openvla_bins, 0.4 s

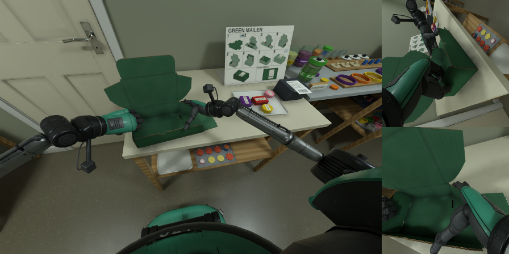R -45 -44 562, -79 54 29, -19 -67 72, 96, tips 15 -37 106, 21 130 107, 4 130 108, -13 131 104, -31 125 83. L -226 -2 503, -15 0 99, -96 24 -14, 9, tips 15 -35 124, 21 -59 125, 4 -59 124, -13 -56 122, -27 -58 109. Base. Head -11 45. Camera 476, 3 -61 -79

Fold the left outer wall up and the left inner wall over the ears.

128 128 128 128 128 128 255 128 128 128 128 128 128 128 128 128 128 128 128 128 128 128 128 136 137 128 128 128 0 128 128 128 128 127 129 128 128 128 128 129 127 128 128 128 128 128 128 128 128
